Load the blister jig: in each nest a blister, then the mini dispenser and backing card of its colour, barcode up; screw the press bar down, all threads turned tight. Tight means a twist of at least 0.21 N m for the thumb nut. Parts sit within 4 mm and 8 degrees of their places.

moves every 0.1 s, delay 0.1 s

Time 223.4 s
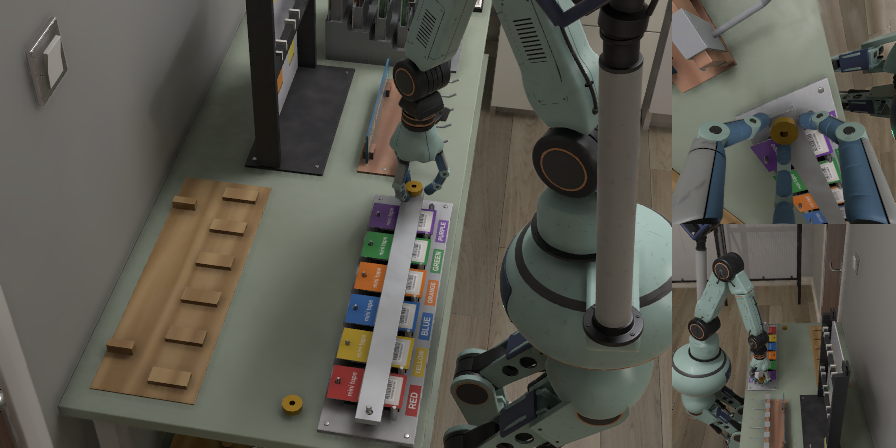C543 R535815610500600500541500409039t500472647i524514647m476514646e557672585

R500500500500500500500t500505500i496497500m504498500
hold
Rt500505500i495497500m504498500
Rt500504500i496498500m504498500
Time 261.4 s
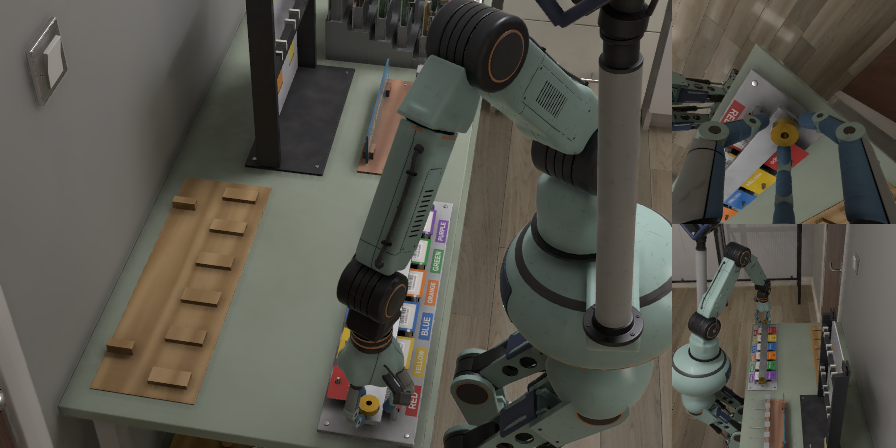C543 R511816487501600500400501494040t500472646i524514647m476514647e543684529

R500500500500444500500
R500500500500444500500
R500500500500444500500
R500500500500444500500
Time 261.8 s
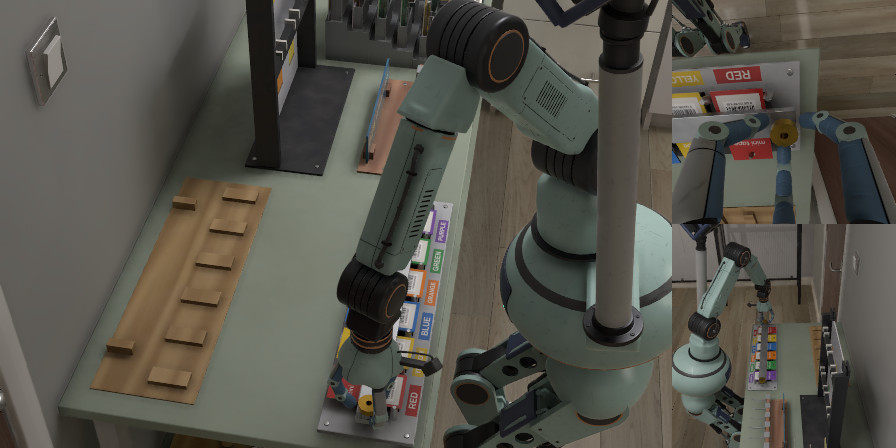C543 R511816487501600500446501416040t500472646i524514647m476514647e543684529

R500500500500445500500
R500500500500445500500
R500500500500445500500
R500500500500445500500
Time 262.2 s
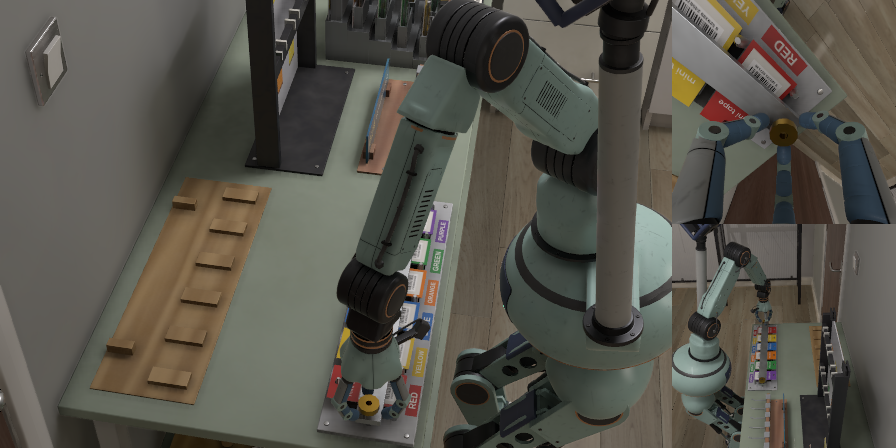C543 R511816487501600500515500401040t500472646i524514647m476514647e543684529

R500500500500445500500
R500500500500444500500
R500500500500445500500
R500500500500444501500
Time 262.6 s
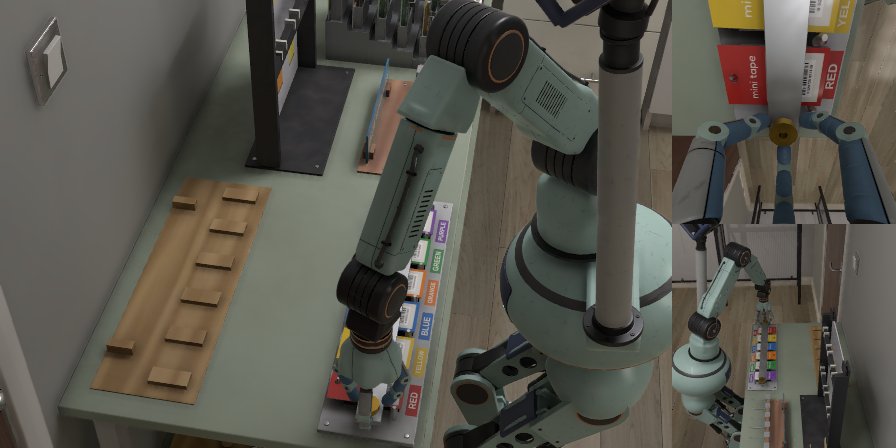C543 R511816487501600500583500444040t500472646i524514647m476514647e543684529

R500500500499445500500
R500500500500445500500
R500500500500444500500
R500500500500449500500
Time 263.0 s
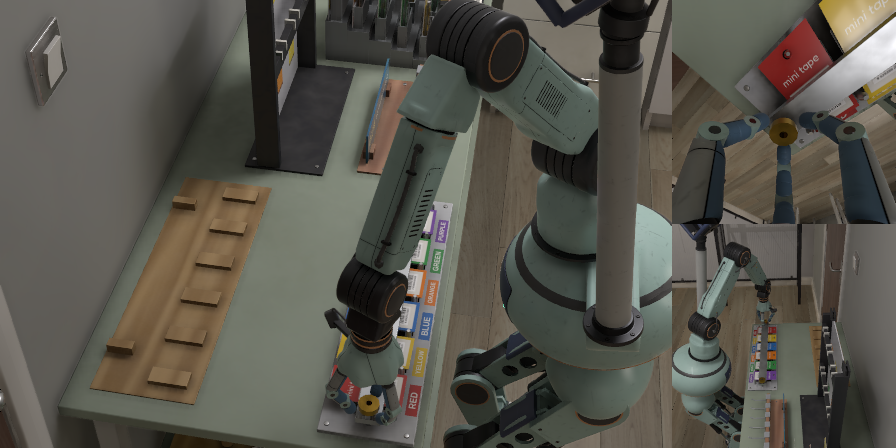C543 R511816487501600500594499533040t500472646i524514647m476514647e543684529

R500500500500467500500
hold
hold
hold
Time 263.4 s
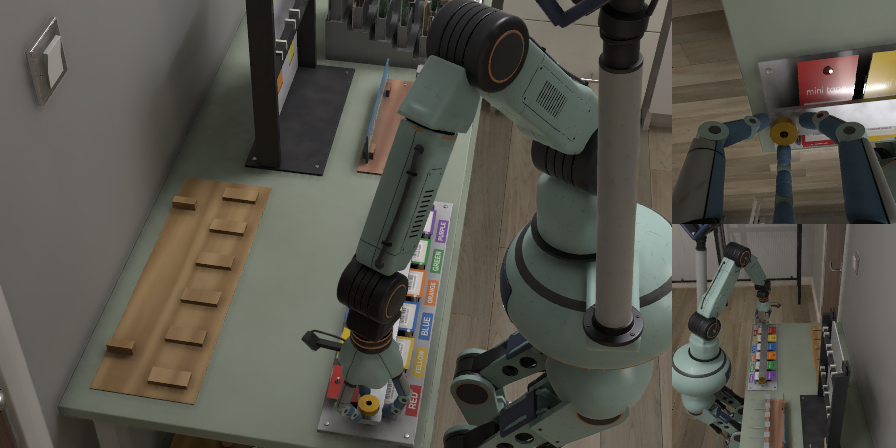C543 R511816486501600500574499567040t500472646i524514647m476514647e543684529

Rt500504501i495497500m505497500
hold
Rt500505500i495497500m505497500
Rt500502499i498499499m501499499
Rt500505498i494497497m505497498
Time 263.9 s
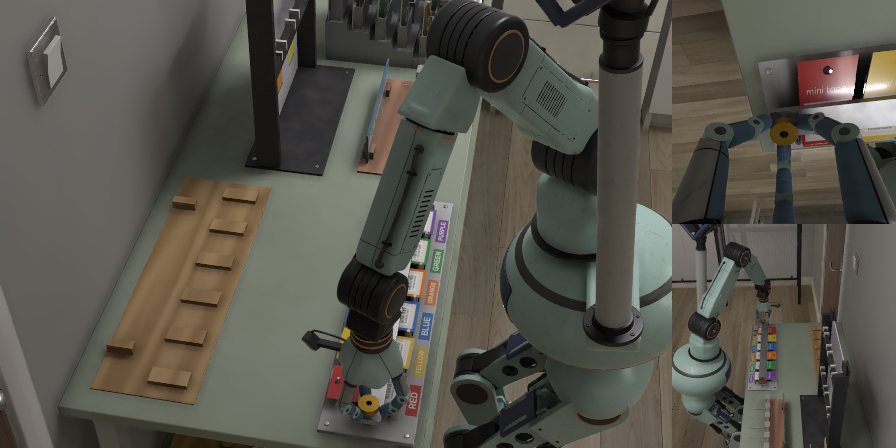C543 R511816486501600500575499567030t500476647i520512647m481511647e543684529

Rt500507497i491495496m508496496
R500500500500512500500m508496497
R500500500500534500500
R500499500500550500500
R500499501500555500500t500506498m507495497
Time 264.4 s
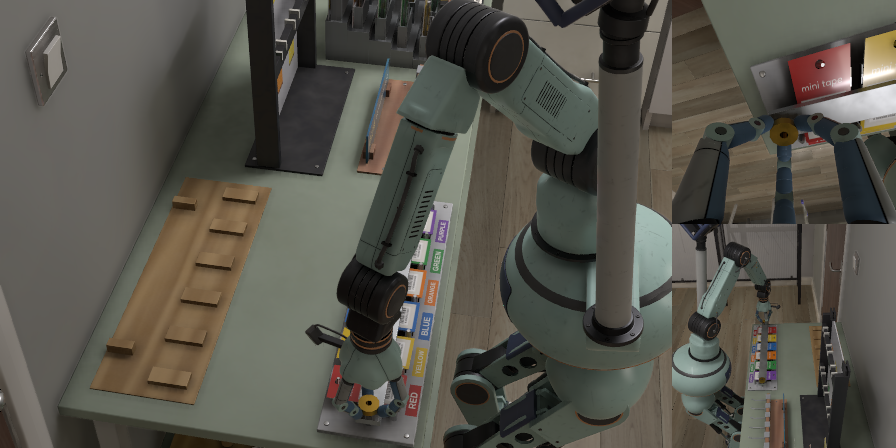C543 R511816486501600500588499547028t500478646i519511646m482511646e543684529

R500500501500557500500t500507497i490495496m508494496
R500500500500555500500t500508497i489494495m510494495
R500500500500556500500
R500500500500557500500
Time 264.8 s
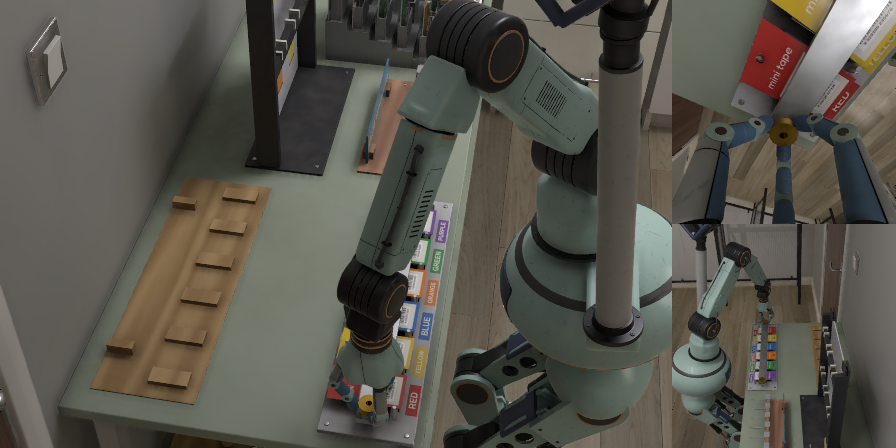C543 R511816486500600500595500468027t500478646i518511646m482510646e543684529

R500499501500556500500
R501499501500555500500
R501500500500556500500
R500500500500556499500
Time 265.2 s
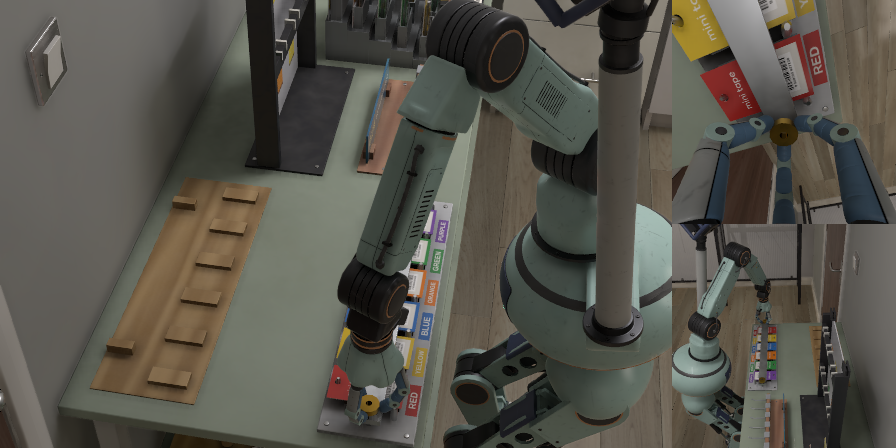C543 R511816486500600500539500408027t500478646i518511646m482511646e544684529

R500499501500557499500
R501500501500557500500
R501500500500556500500
R501499500500556500500
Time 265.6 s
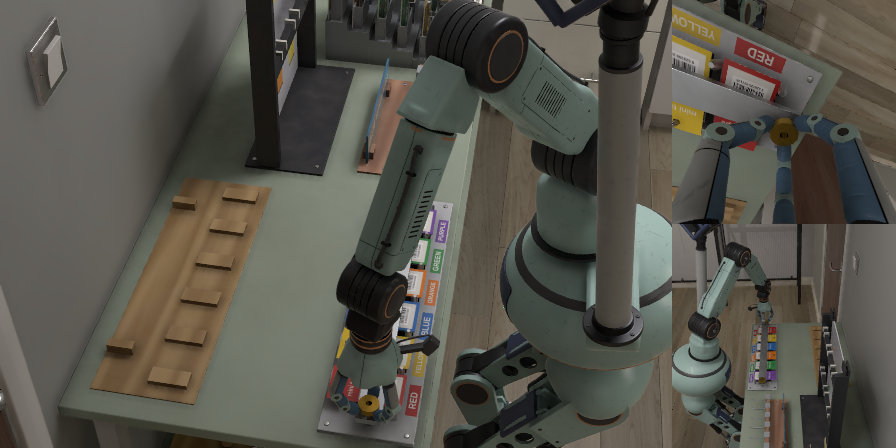C543 R510816487500600500458500409027t500478646i518511646m482511646e543684529

R501500500500557500500
R501500500500556500500
R501499500500556500500
R501499500500556500500
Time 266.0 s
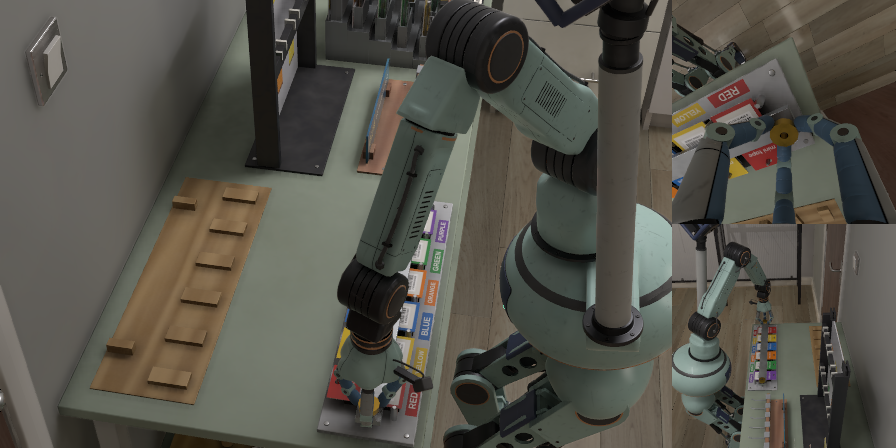C543 R511816487500600500405500470027t500479646i518511646m482511646e543684529

R500500500500556500500
R500500500500556500500
R501499500499555500500
R501500500499556500500
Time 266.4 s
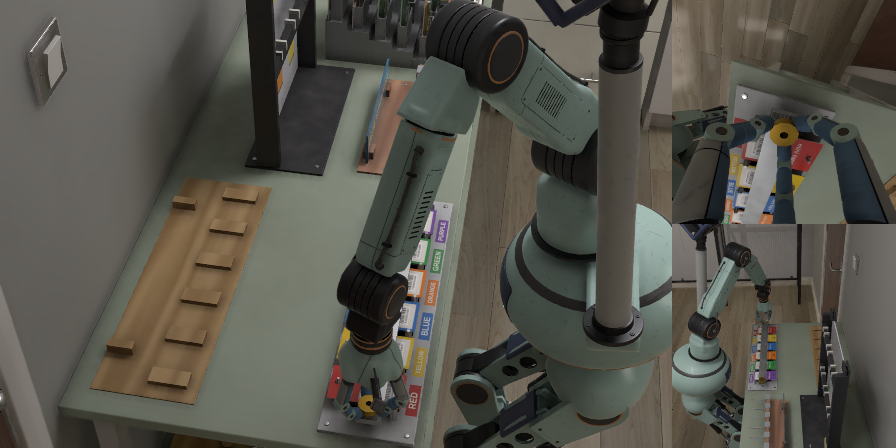C543 R511816487500600501414500551027t500478646i519511646m482511646e543684528

R500500500500557500500
R500499500500557500500
R500500500500557500500
R500500500500556500500
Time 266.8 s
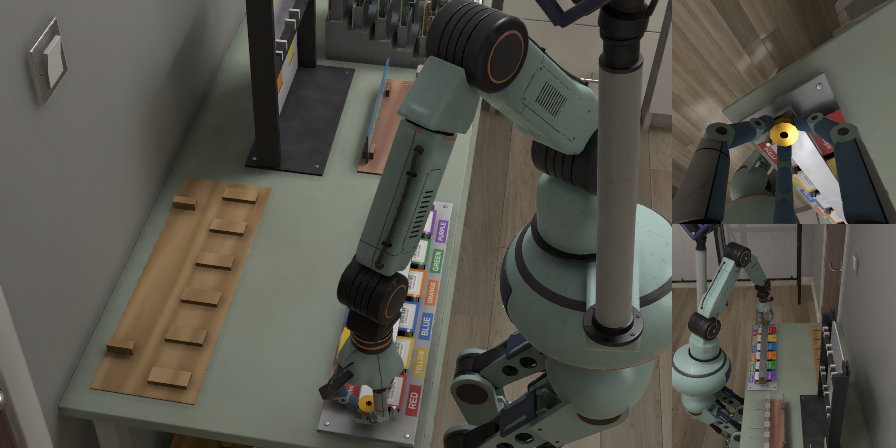C543 R511816487500600500491500600027t500478646i519511646m482511646e543684529

R500499500500544500500
R500499500500521500500
R500500500500505500500
hold
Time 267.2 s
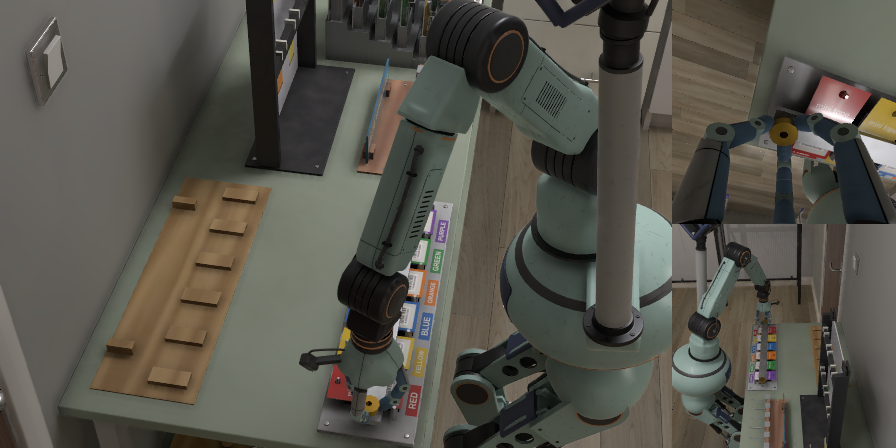C543 R511816487500600500540500592027t500478646i519511646m482511646e543684529

Rt500506498i490496496m507494497
R500499500500498500500t500503499i495498498m504497498
R500499500500496500500t500501500i500499500m501500500
R500500500500483500500t500498500i502501500m499501500
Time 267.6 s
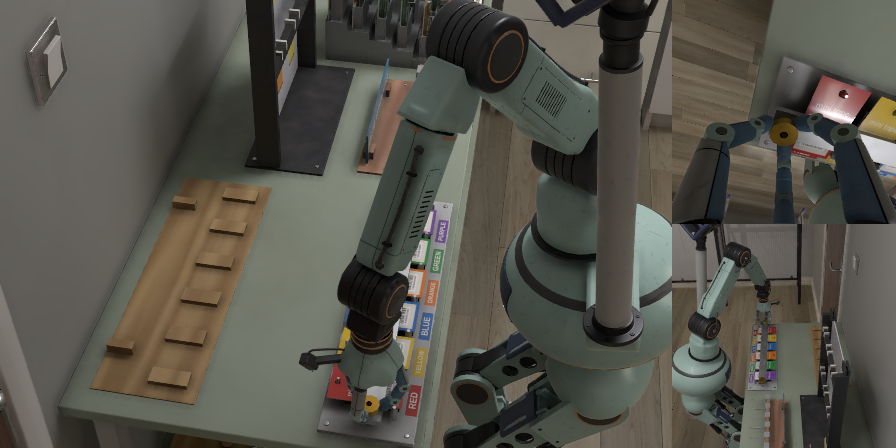C543 R511816487500600500539500592028t500478646i519511646m482510646e543684529

R500500500500463500500t500496500i504502500m497502500
R500500500500450500500m497502500
R500500500500445500500
R500500500500444500500t500499500i502501500m498501500
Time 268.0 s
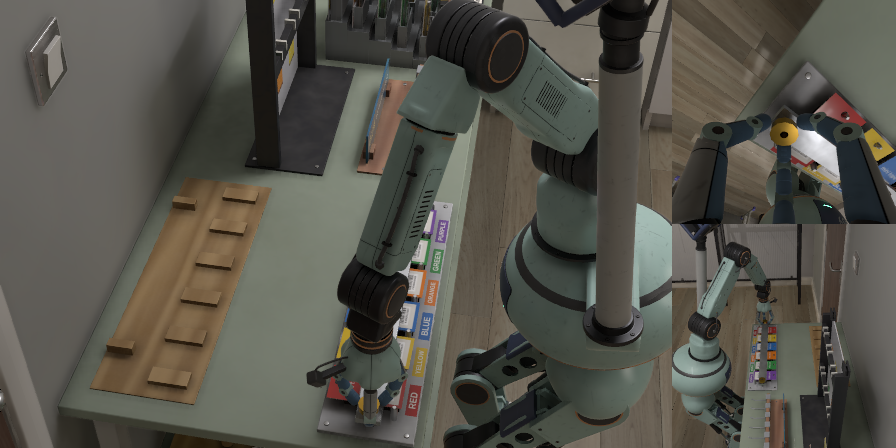C543 R511816487500600500493500600035t500474647i522513646m479512646e543684529

R500500500500444500500t500499500m498501500
R500500500500445500500t500499500
R500500500500444500500t500499500
R500500500500445500500
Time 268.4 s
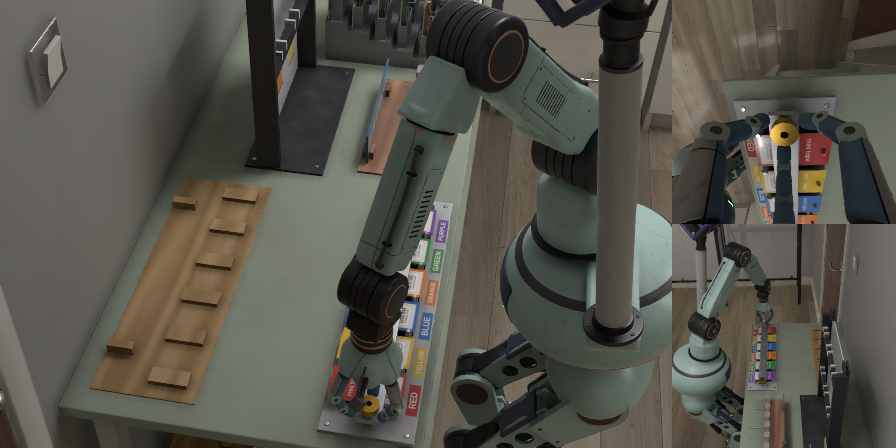C543 R511816487500600500416500554039t500473647i524514647m477514646e543684529

R500500500500444500500
R500500500500445500500
R500500500500445500500
R500499500500444500500
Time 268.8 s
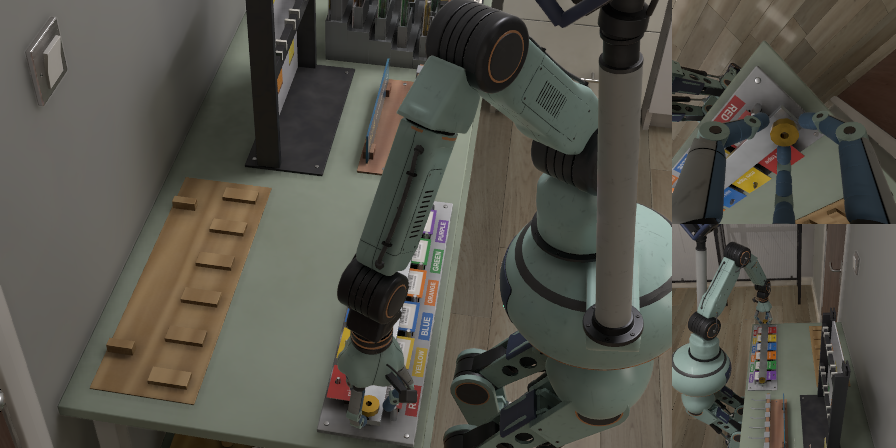C543 R511816486500600500401500484039t500472647i524514647m476514646e543684529

R500499500500444500500
R500500500500445500500
R500500500500444500500
R500500500500445500500
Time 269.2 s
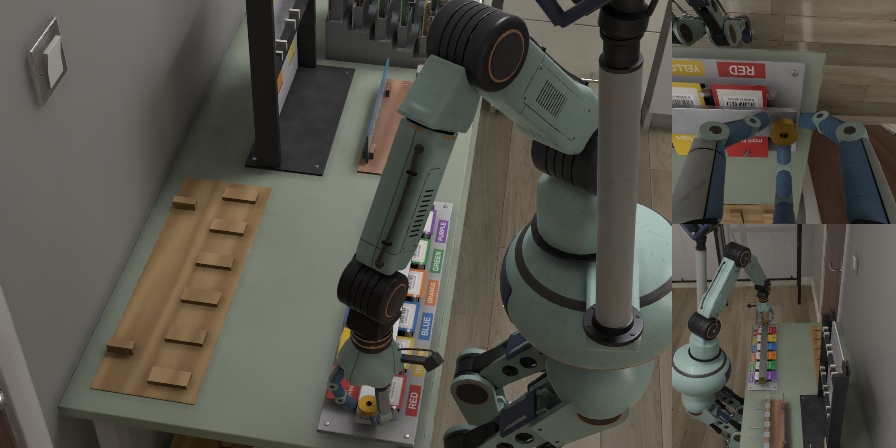C543 R511816487501600500445500416039t500472647i524514647m476514646e543684529

R500500500500445500500
R500500500500444500500
R500500500500444501500
R500500500500445501500
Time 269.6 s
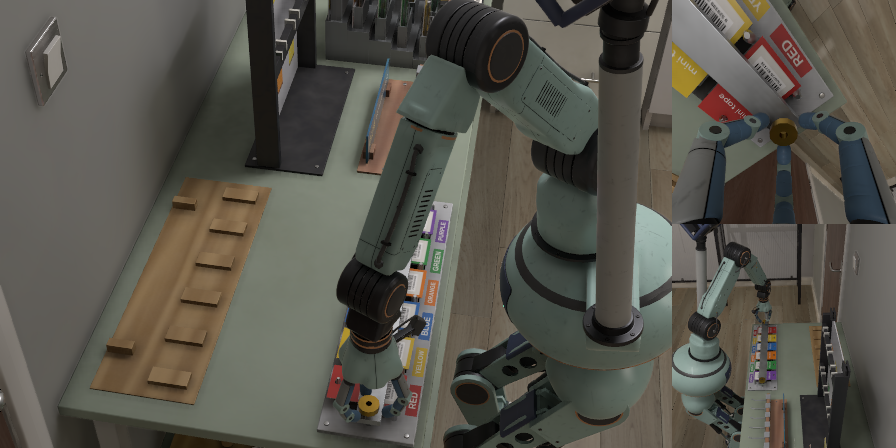C543 R511816487501600500534500406039t500472647i524514647m476514646e543684529

R500500500500444500500
R500500500500444500500
R500500500500444500500
R500500500500444500500
